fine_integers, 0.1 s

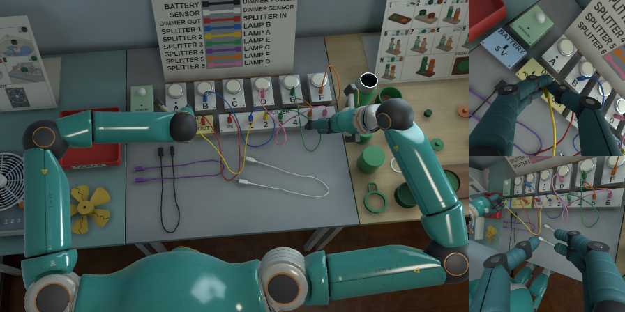R 438 -362 284, 34 48 -81, 17 -88 -45, 21, tips 0 -20 146, 12 19 147, -12 18 146. L 570 -7 123, 54 13 -83, 60 -75 27, 0, tips 0 8 145, 12 -1 143, -12 -13 147. Base. Camera -19 -120 1270, 37 -3 -93, -8 -100 0
43778,-36171,28378,-26003,-1076,-5116,2120,0,-1990,14570,1152,1861,14654,-1151,1819,14617,57022,-668,12342,27367,10708,8770,0,0,827,14451,1151,-67,14335,-1152,-1253,14746,0,0,0

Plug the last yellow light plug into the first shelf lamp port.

43784,-36176,28369,-26013,-1076,-5109,2113,0,-1986,14575,1151,1882,14662,-1151,1810,14622,59177,-114,13166,25386,12665,6007,0,0,-2,14068,1151,133,14235,-1152,130,14136,-1,-9,0
